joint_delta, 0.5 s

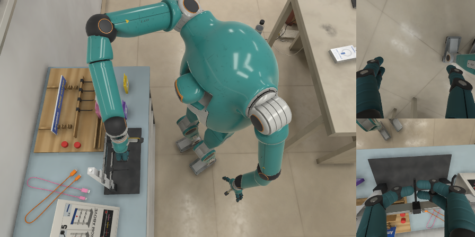R joints 116 30 -110 90 110 -54 15, 463 20 915, 7 6 -100, 50 86 9, 4, tips 0 -12 129, 12 10 130, -12 9 130. L joints 4 30 -69 41 -154 12 -41, 30 364 351, 0 0 -100, 2 -100 0, 126, tips 0 75 145, 12 -74 147, -12 -74 147. Torso joints 479. Base. Camera 452 364 1916, -23 -33 -92, -85 53 3

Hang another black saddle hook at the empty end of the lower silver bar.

R500500500500500500500511t500495500i500506500m500506500 B500500500
